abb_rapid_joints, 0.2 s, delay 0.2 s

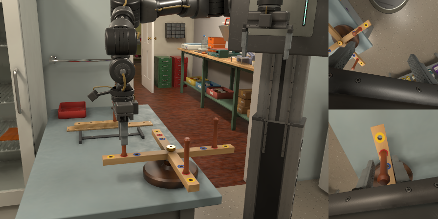R joints 83 35 -107 76 -68 -1 -3, 575 -336 963, 0 0 -100, -71 -70 0, 36. L joints 127 -3 -102 128 -56 21 -137, 318 0 1215, 0 0 -100, 0 100 0, 110. Torso joints 898. Base. Camera 1265 197 1300, -84 -48 -27, -50 87 1
T_ROB_R: MoveAbsJ [83.1,35.3,-107.0,75.7,-68.2,-0.6,-3.4], vmax, fine, tool0;
T_ROB_R: g_MoveTo 35.9;
T_ROB_L: MoveAbsJ [127.4,-2.9,-102.0,127.8,-55.7,21.0,-136.7], vmax, fine, tool0;
T_ROB_L: g_MoveTo 110.0;
Set_torso [898.2];
Set_base [0.0,0.0,0.0];

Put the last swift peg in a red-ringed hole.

T_ROB_R: MoveAbsJ [93.4,40.1,-110.8,86.7,-71.4,3.4,2.2], vmax, fine, tool0;
T_ROB_R: g_MoveTo 38.9;
T_ROB_L: MoveAbsJ [127.4,-3.0,-102.0,127.9,-55.7,20.9,-136.5], vmax, fine, tool0;
